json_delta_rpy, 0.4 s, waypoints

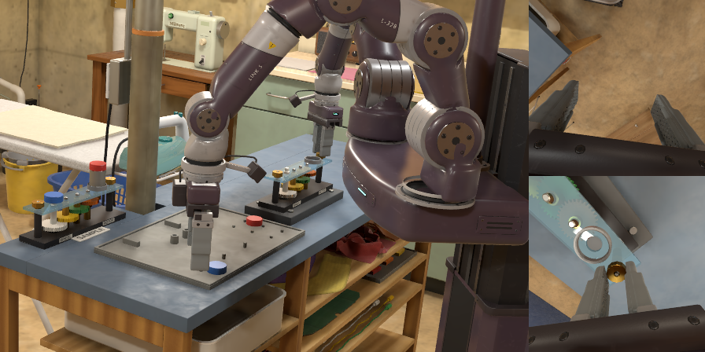R 68 -669 125, -1 1 -100, 37 -93 -1, 24. L 444 193 180, 0 0 -100, 0 100 0, 94. Base. Camera 551 1513 712, -15 -95 -29, -99 13 8

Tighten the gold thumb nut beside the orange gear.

{"right": {"position": {"x": 1.2, "y": 0.1, "z": -0.1}, "rotation": {"roll": 0.0, "pitch": 0.2, "yaw": -49.6}, "grip": 0.20}, "left": {"position": {"x": 0.0, "y": 0.1, "z": 0.0}}, "base": {"forward": -0.1, "left": 0.2, "turn_left": 0.0}}
